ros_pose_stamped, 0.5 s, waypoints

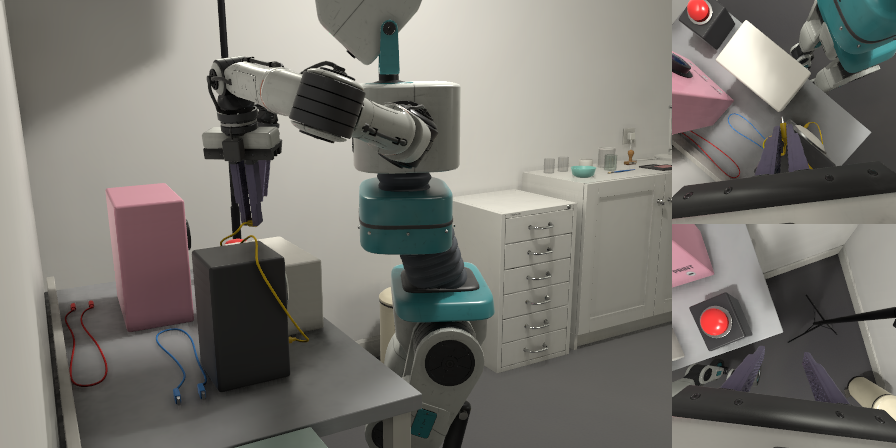R 418 -391 189, 14 1 -99, 1 -100 -1, 70. L 332 232 262, -4 -17 -98, -97 24 0, 11. Base. Camera 117 1387 520, 5 -97 -23, -100 -5 -3
right_pose: {position: {x: 0.4176, y: -0.3906, z: 0.1892}, orientation: {x: -0.998, y: -0.002, z: -0.068, w: 0.003}}
right_gripper: {position: 0.0705}
left_pose: {position: {x: 0.3320, y: 0.2322, z: 0.2619}, orientation: {x: 0.615, y: -0.784, z: 0.056, w: 0.067}}
left_gripper: {position: 0.0106}
base: {forward: 0.0000, left: 0.0000, turn_left: 0.000}

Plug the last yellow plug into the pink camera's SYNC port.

right_pose: {position: {x: 0.4175, y: -0.3905, z: 0.1894}, orientation: {x: -0.998, y: -0.002, z: -0.069, w: 0.004}}
left_pose: {position: {x: 0.3318, y: 0.2323, z: 0.2619}, orientation: {x: 0.615, y: -0.784, z: 0.054, w: 0.068}}
left_gripper: {position: 0.0002}
base: {forward: 0.0000, left: 0.0000, turn_left: 0.288}
